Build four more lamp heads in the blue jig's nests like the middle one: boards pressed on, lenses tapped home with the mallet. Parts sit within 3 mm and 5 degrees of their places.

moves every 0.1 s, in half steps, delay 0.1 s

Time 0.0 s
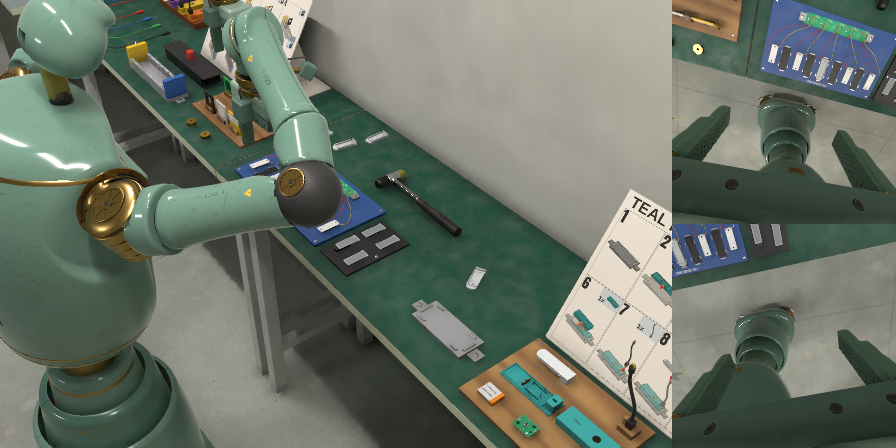C540 R464683518500600500559500419110e486656454 L441685609499600500559501419110e375642633

hold
L498500499 B501498499
B503493497
R501500498 B507487495
B510480492
B513473489
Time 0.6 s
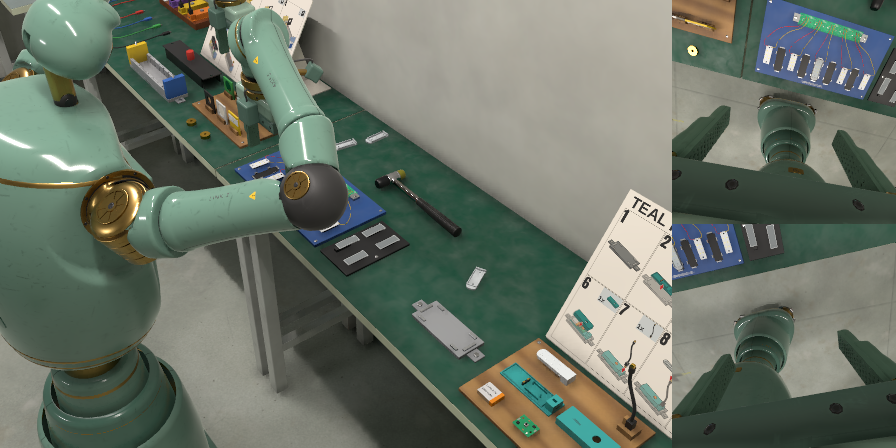C540 R469683514500600500558500418110e490656450 L447685605499600500558500418110e381642631

B516468486
B519463484
B521458483
B523454482
B524451480
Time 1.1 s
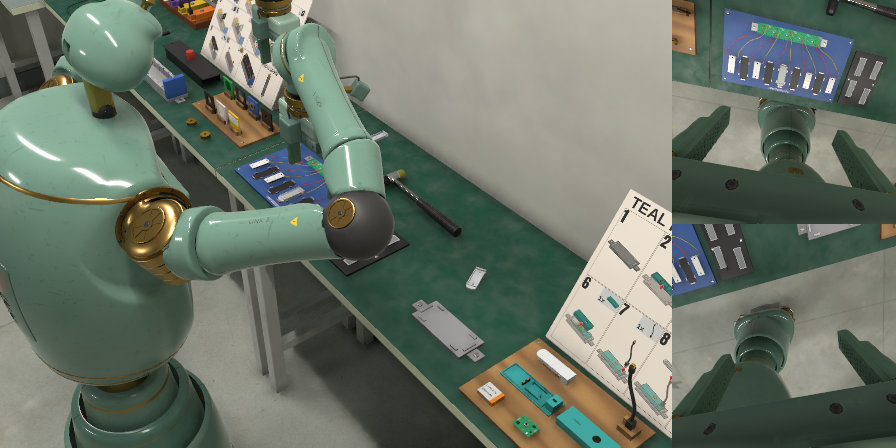C540 R486683500500600500554500416110e502656437 L469685592499600500553500415110e402642622

L501498498 B525450479
B525450479
B524450479
B523452480
R497498498 B522455481
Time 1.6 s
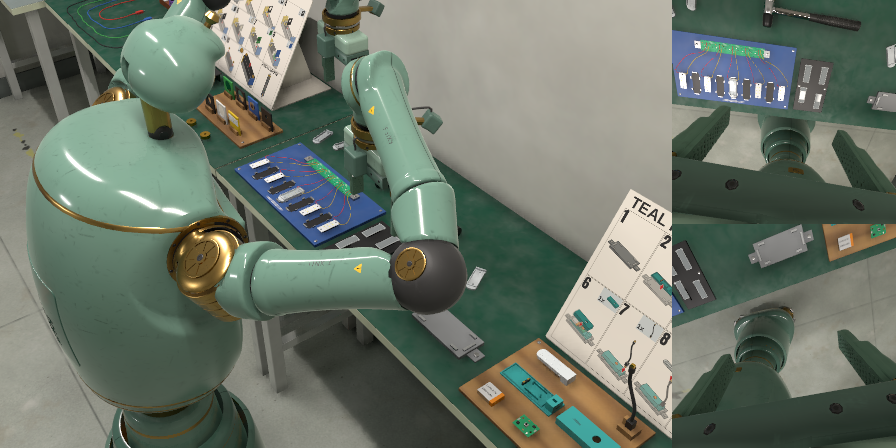C540 R511683476500600500547500412110e521656412 L501685569499600500547500412110e435642605

B521458483
B519462485
B516467487
B513474489
B510480491
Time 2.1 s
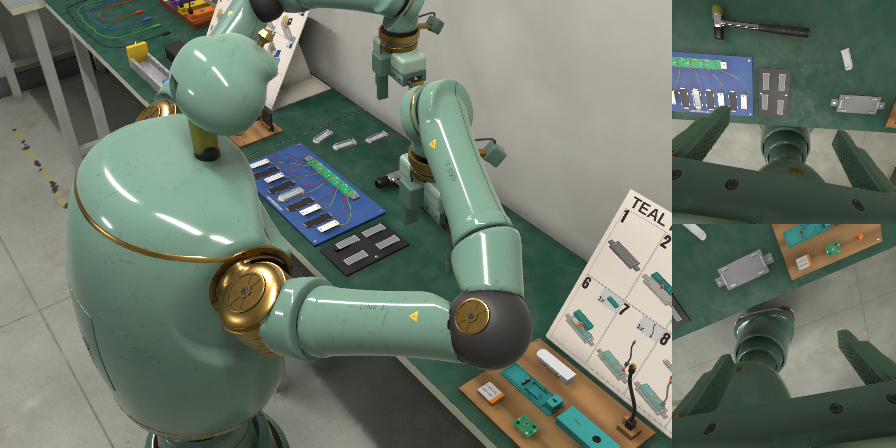C540 R529683456499600500542500409110e537656389 L525685549499600500541501409110e464642587

B507487494
B504493497
hold
hold
hold
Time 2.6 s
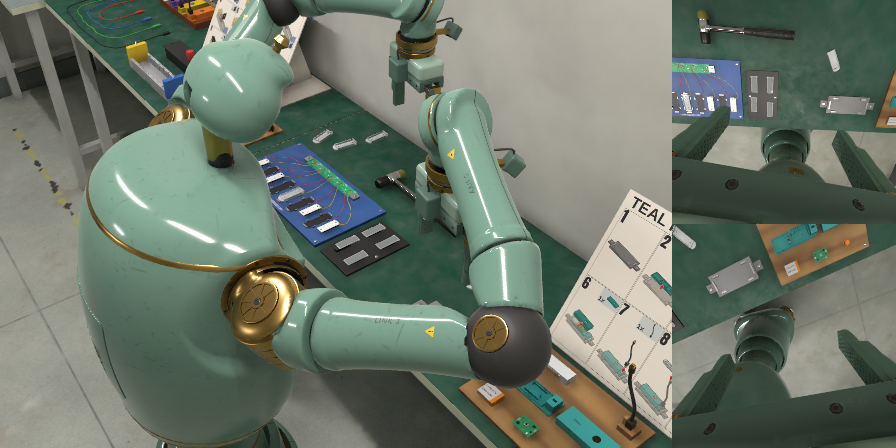C540 R532683452500600500541500409110e540656385 L529685546499600500540501409110e469642584

hold
L494508513500500500460
L486518532500500500460
L474532557500496500460
L466544581500494500466
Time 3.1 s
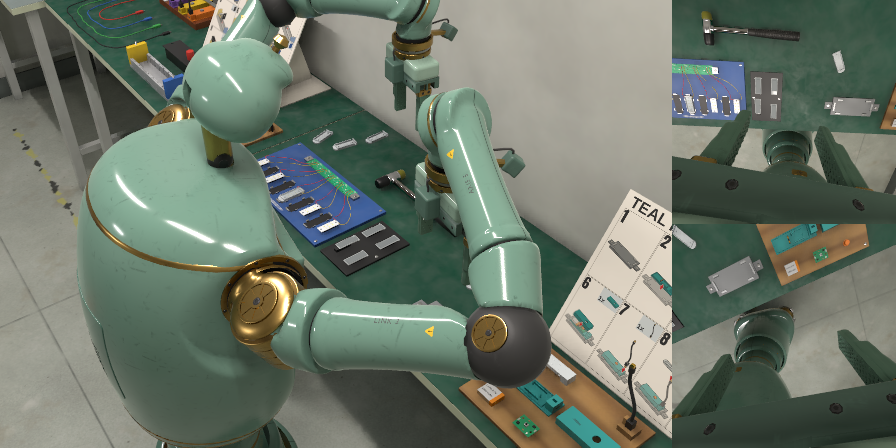C540 R532683452500600500541500409110e540656385 L526688552499600500541501409058e465645589

L460556596500490500500
L456562603500488500500
L455562604500486500500
L455562607500484500500
L455562607502484501500
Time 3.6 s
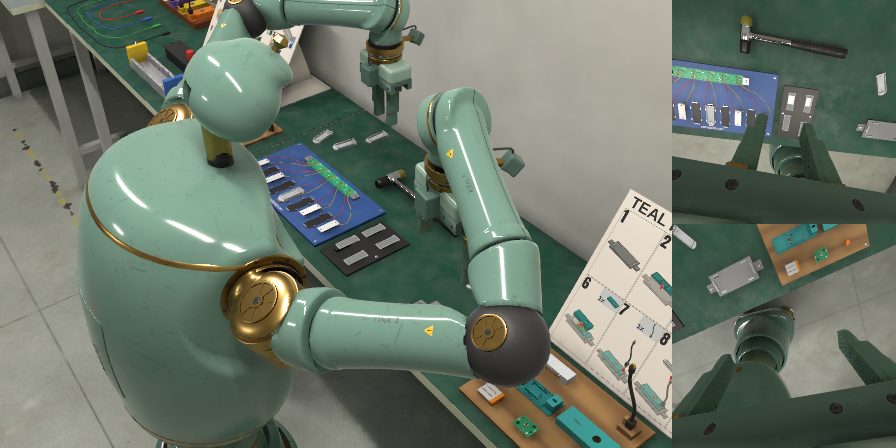C540 R532683452500600500541500409110e540656385 L515704579500600499551500414036e448659604

L455562607502484501500
L455562604501486498500
L455562604501486498500
L455562607502484501500
L455562607502484501500
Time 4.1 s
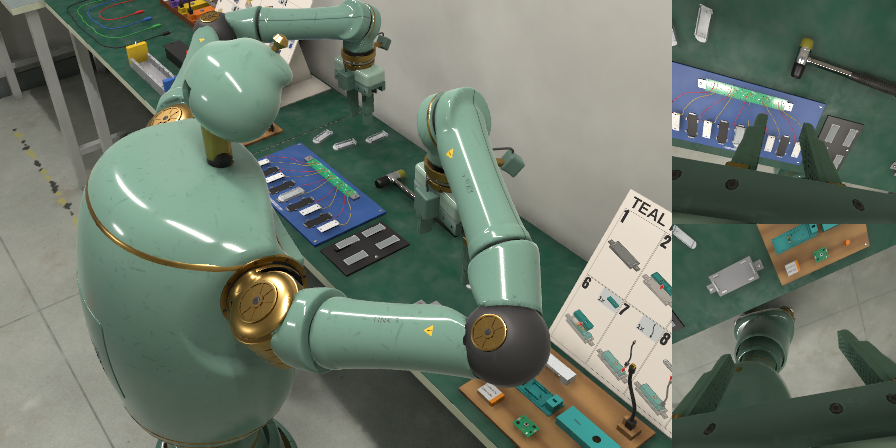C540 R532683453500600500541500409110e540656385 L503721606499600499562500422036e431672610

L456562606501484498500
L456560606501486498500
L456560606503486499500
L456562606503484499500
L458562607501484498500
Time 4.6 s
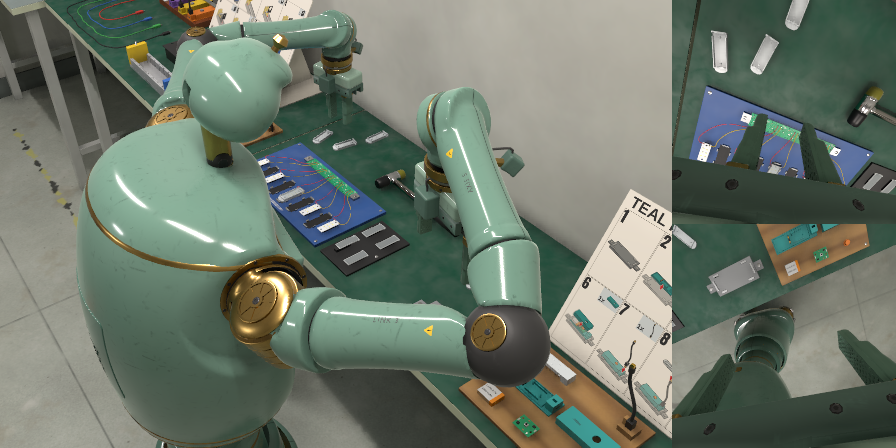C540 R532683452500600500541500409110e540656385 L491738634499600500573500431036e423680610

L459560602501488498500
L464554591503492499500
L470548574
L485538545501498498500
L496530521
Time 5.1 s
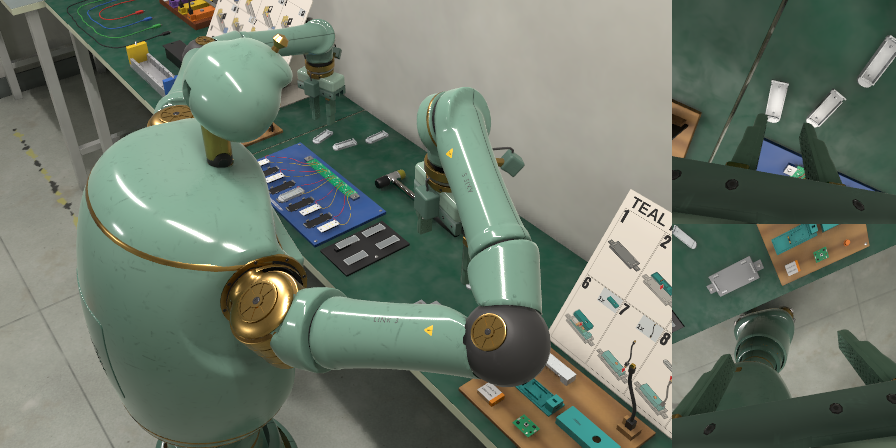C540 R532683453500600500541500409110e540656385 L482752655500600499577500436036e427685610

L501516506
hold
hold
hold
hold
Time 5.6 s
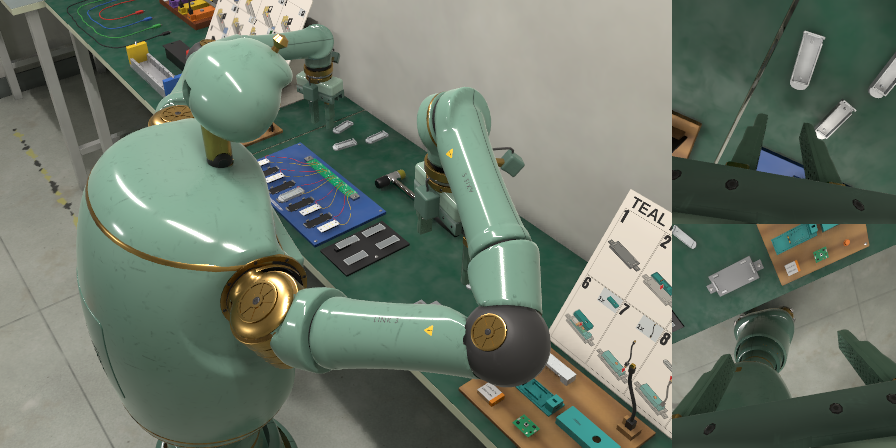C540 R532683453500600500541500409110e540656386 L482754656500600500577500436036e427685610

hold
L501498498
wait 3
L511500509504500498494
L524504521509502494500
L542510538516504487500
L552516549521506483500
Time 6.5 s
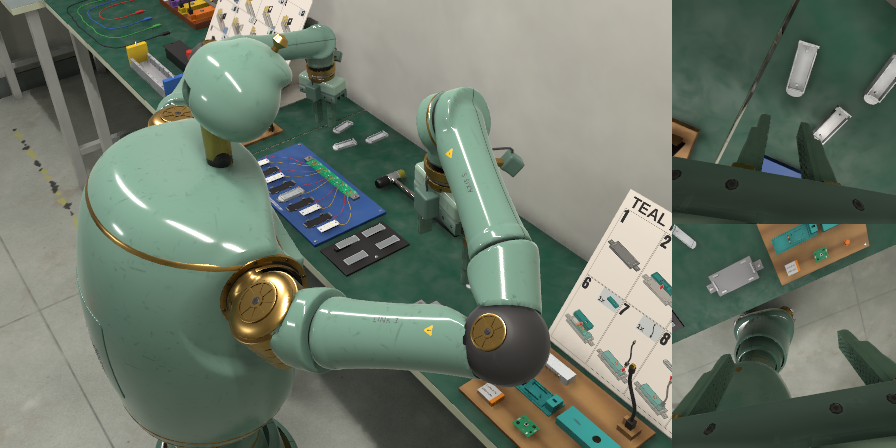C540 R532683452500600500541500409110e540656386 L486755659503600504577500436030e431686610

L545524544520506484500
L534530532515504488500
L517532518
L506528506503500495500
L502516501
